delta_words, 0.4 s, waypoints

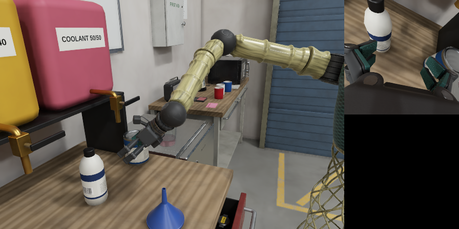R -172 406 787, -73 65 20, 25 -1 97, 112. Camera 1496, -1 33 95, 100 3 0

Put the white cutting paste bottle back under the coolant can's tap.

R left 60 up 6 near 78 cw 1 tipleft 4
